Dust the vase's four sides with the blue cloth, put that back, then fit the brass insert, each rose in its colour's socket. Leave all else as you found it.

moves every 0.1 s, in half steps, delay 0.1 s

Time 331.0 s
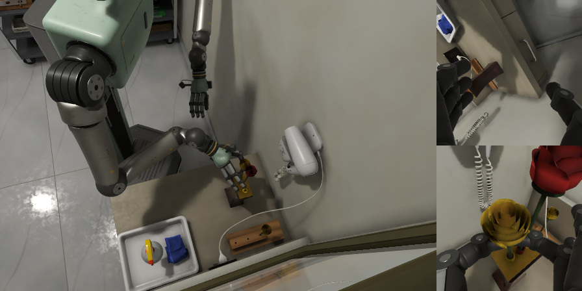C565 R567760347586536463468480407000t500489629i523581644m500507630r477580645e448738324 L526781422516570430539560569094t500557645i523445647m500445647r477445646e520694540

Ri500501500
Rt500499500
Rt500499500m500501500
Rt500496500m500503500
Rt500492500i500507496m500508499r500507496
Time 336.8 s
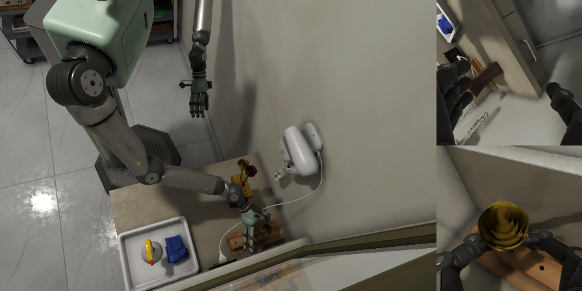C565 R596799292564550442434498425017t500482629i523603629m500517631r477602629e478732333 L526781422516570430539560569094t500557645i523445647m500445647r477445646e520694540

hold
hold
hold
hold
hold
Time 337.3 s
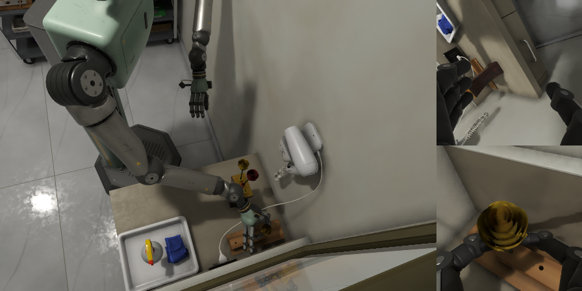C565 R596799292564550442434498425017t500482629i523603629m500517631r477602629e478732333 L526781422516570430539560569094t500557645i523445647m500445647r477445646e520694540

hold
hold
hold
hold
hold
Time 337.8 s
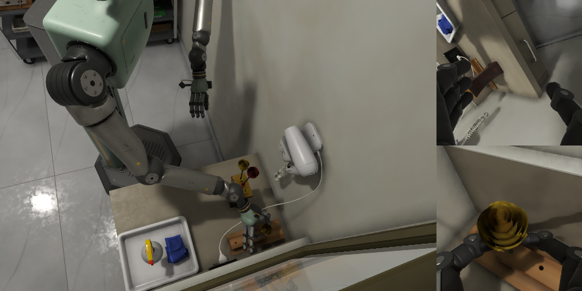C565 R596799292564550442434498425017t500482629i523603629m500517631r477602629e478732333 L526781422516570430539560569094t500557645i523445647m500445647r477445646e520694540

hold
hold
hold
hold
hold
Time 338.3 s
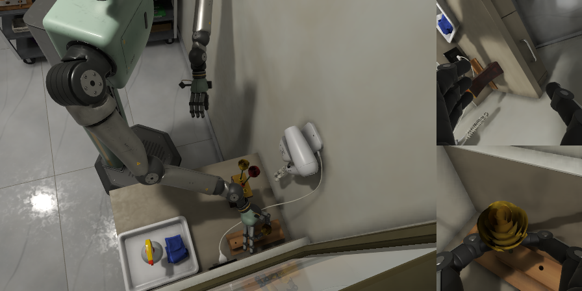C565 R596799292564550442433498425017t500482629i523603629m500517631r477602629e478732333 L526781422516570430539560569094t500557645i523445647m500445647r477445646e520694540

hold
hold
hold
Rt500501500m500499500
Rt500504500m500495500
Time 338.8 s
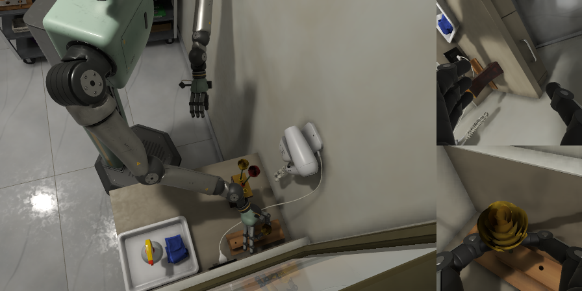C565 R596799292564550442433498425017t500482629i523603629m500517631r477602629e478732333 L526781422516570430539560569094t500557645i523445647m500445647r477445646e520694540

Rt500505500
Rm500495500
Rt500504500m500495500
Rt500503500m500495500
Rt500504500m500495500
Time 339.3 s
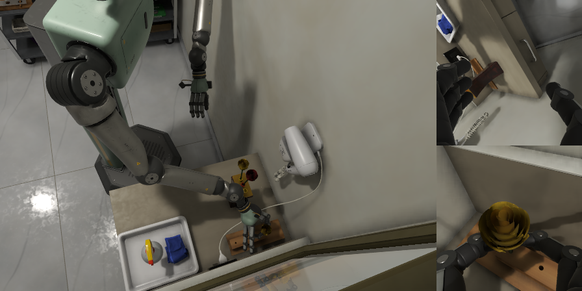C565 R596799292564550442433498425007t500486629i523603629m500511631r477602629e478732333 L526781422516570430539560569094t500557645i523445647m500445647r477445646e520694540

Rt500504500m500495500
Rt500501499m500498499
Rt500503497i500497503m500494496r500498501
Rt500505496i500494505m500490494r500495504
Rr500494505
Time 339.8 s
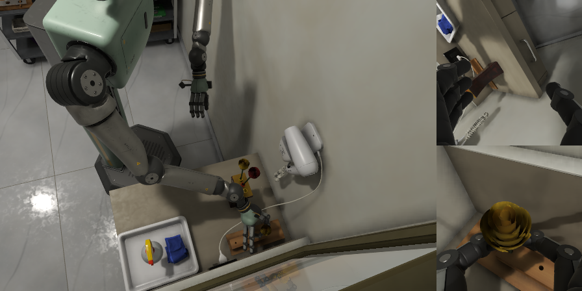C565 R596799292564550442433498425002t500488629i523602629m500508631r477602630e478732333 L526781422516570430539560569094t500557645i523445647m500445647r477445646e520694540

R497496500t500505497i500494505r500494505
R497482500i500494505r500494505
R497464497i500493505r500494505
R496454496i500493505r500493505e483496472
R493452496e480494466
